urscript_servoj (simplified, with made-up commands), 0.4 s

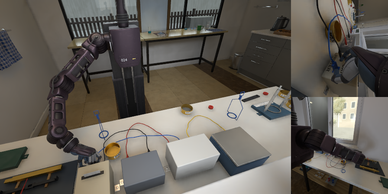R joints 49 47 -65 56 126 -43 -131, 591 -272 50, 61 2 -79, -2 100 2, 18, tips 15 18 91, 15 59 92, 5 37 55, -9 36 48, -19 35 44. Torso joints 731. Base. Camera 928 -95 616, -79 19 -58, 26 97 -4
servoj([0.8529, 0.8193, -1.1379, 0.9702, 2.2074, -0.7568, -2.2871])
rq_move(199)
set_thumb([0.015, 0.018, 0.091])
set_index([0.015, 0.059, 0.092])
set_middle([0.005, 0.037, 0.055])
set_ring([-0.009, 0.036, 0.048])
set_little([-0.019, 0.035, 0.044])
set_torso([0.731])
set_base([0.000, 0.000, 0.0000])

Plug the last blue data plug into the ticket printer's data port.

servoj([0.8995, 1.1326, -1.2476, 1.4870, 2.1372, -0.6084, -1.9969])
rq_move(89)
set_thumb([0.013, -0.007, 0.104])
set_index([0.012, 0.089, 0.104])
set_middle([0.005, 0.037, 0.062])
set_ring([-0.008, 0.033, 0.054])
set_little([-0.019, 0.034, 0.048])
